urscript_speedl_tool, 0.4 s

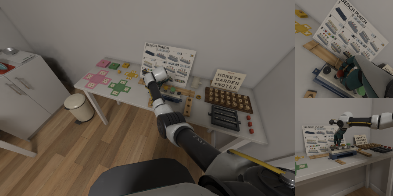R 95 604 625, 1 100 3, 34 -3 94, 6, tips 13 35 123, 28 63 126, 6 49 121, -10 43 56, -22 42 51. Base. Camera 1517, 0 77 64, 100 0 0

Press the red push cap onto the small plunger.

speedl(in_tool([0.000, -0.001, 0.007, 0.00, 0.00, 0.00]), a=5)
rq_move(255)
set_thumb([-0.010, -0.032, 0.016])
set_index([0.012, 0.036, 0.019])
set_middle([-0.001, -0.006, -0.004])
set_ring([0.000, 0.000, 0.000])
set_little([0.000, 0.000, 0.000])
set_base([0.000, 0.000, 0.000])
